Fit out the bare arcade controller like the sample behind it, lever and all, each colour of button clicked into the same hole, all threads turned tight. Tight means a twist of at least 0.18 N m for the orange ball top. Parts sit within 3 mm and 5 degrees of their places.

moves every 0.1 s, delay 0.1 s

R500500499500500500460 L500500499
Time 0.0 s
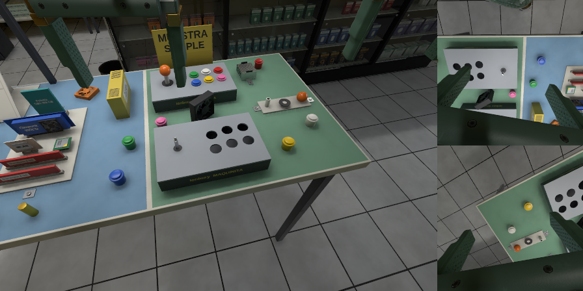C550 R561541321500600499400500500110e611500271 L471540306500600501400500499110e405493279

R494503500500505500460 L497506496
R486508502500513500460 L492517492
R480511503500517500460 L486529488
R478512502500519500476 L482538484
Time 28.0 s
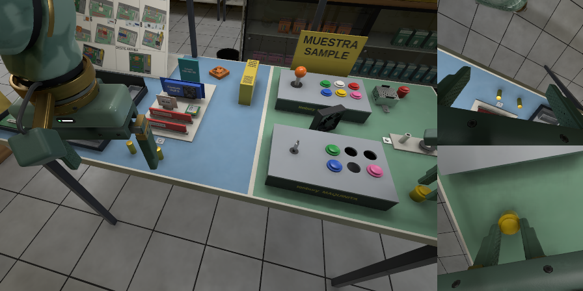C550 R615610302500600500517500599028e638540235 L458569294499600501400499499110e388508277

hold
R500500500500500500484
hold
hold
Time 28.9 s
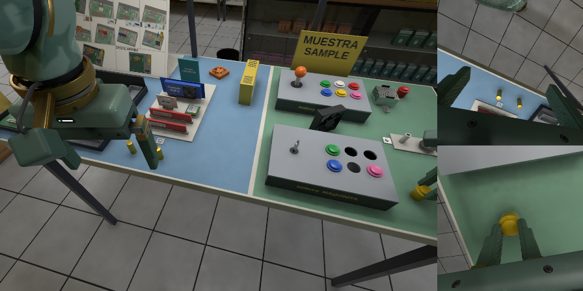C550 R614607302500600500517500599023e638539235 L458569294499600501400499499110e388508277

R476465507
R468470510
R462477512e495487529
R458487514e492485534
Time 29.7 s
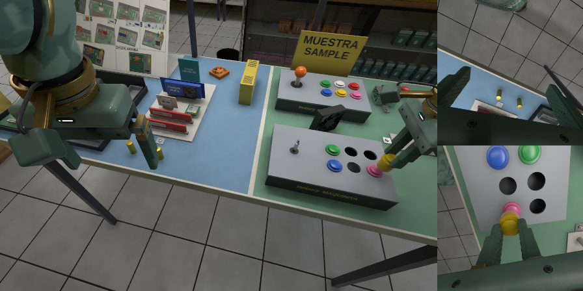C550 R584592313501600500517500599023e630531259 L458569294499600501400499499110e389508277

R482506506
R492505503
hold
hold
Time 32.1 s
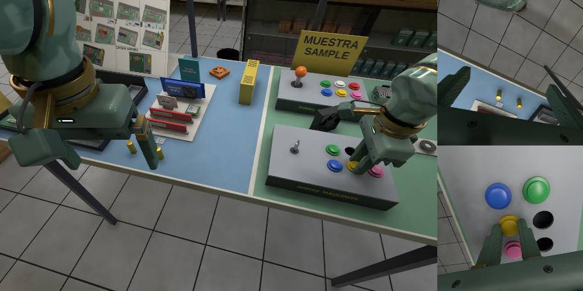C550 R578604315500600500517500599023e628535264 L458569294499600501400499499110e388508277

hold
hold
R500499500500500500510
R501498500500500500505
R504490498
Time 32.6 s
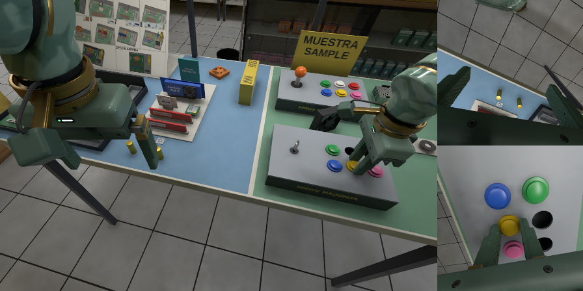C550 R578604315500600500517500599028e628535264 L458569294499600501400499499110e388508277

R512482499
R529486498
R546496498
R555500498
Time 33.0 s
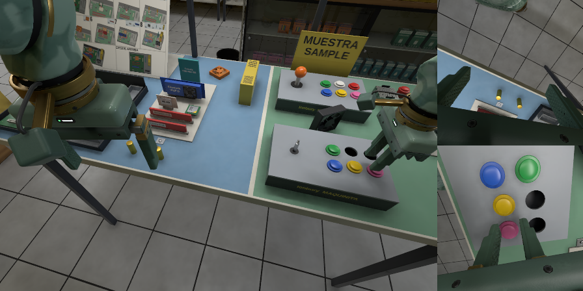C550 R590599314500600500517500599028e632534256 L458569294500600501400500499110e389508277

R555500498
R554501497
R555503497
R555504498
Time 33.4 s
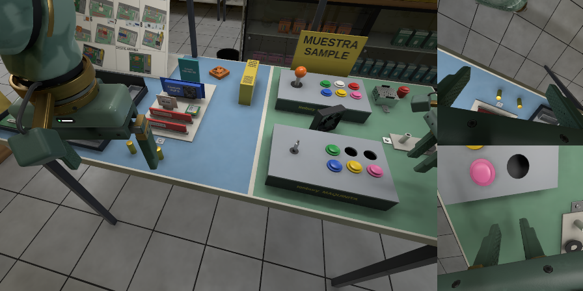C550 R614599313500600500517500599028e636537245 L458569294500600501400500499110e388508277

R555504498
R553505498
R551505498
R540503499
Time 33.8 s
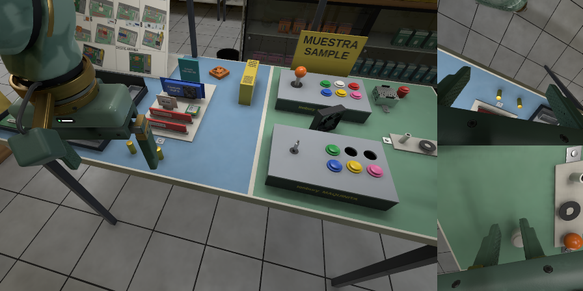C550 R637602313499600500517500599028e637538241 L458569294499600501400500499110e388508277

R528502499
R513501500
R504500500
hold
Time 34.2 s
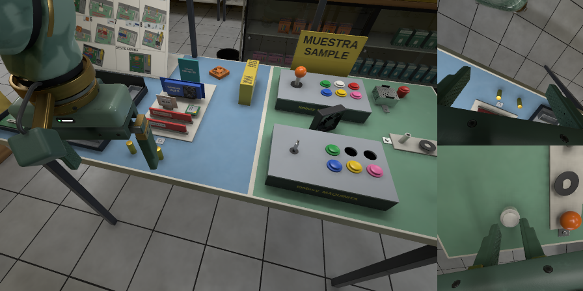C550 R645602312500600500517500599028e637538241 L458569294499600501400499499110e388508277

hold
R500509500
R501518499
R501520499
R500515499
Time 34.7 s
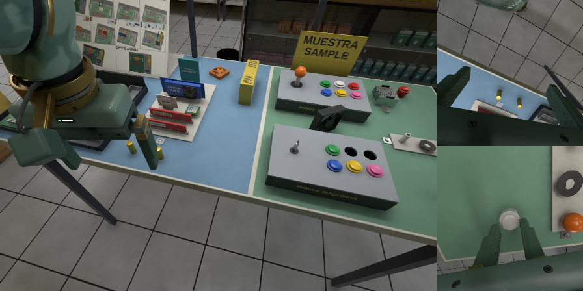C550 R645607312500600500517500599028e636539242 L458569294499600501400499499110e388508277

R500508499
hold
R500500500
R500500500500500500484
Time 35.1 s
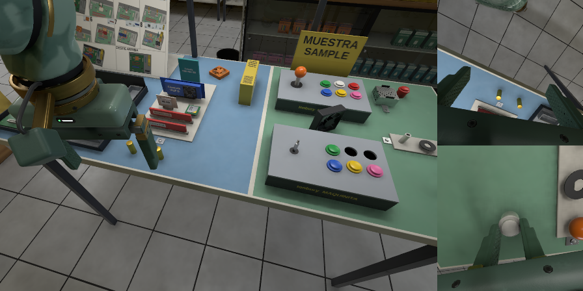C550 R645611312500600500517500599028e636539242 L458569294499600501400499499110e389508277

hold
hold
hold
R500498500
R498488500
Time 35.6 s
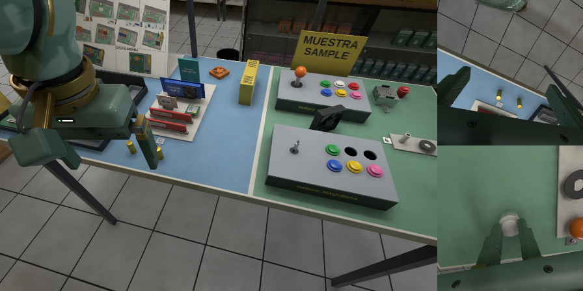C550 R645610312500600500517500599023e636539242 L458569294499600501400499499110e388508277

R493477501
R481470503
R469469506
R460476509
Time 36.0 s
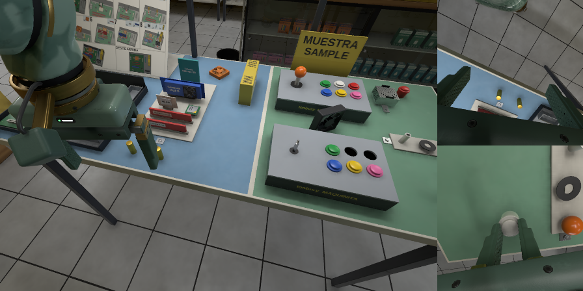C550 R640600314500600500517499599023e636538242 L458569294499600501400499499110e388508277

R454484510
R453489510
R452491510
R451493510
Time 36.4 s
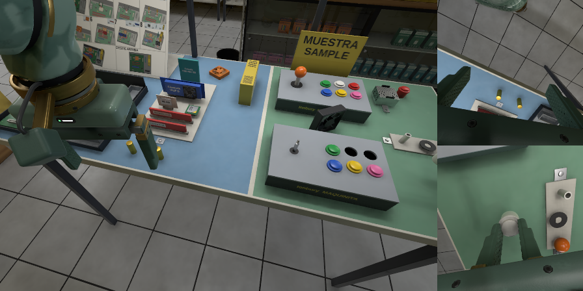C550 R620593318501600500517500599023e635536248 L458569294499600501400499499110e388508277

R451495510e492493524
R451497511e490493526
R452498511e488494527
R453499510
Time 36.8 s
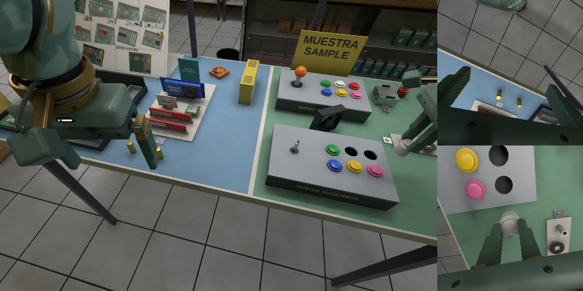C550 R598592323501600500517500599023e630533260 L458569294499600501400499499110e389508277

R456500509
R468503506
R480505504
R491504502
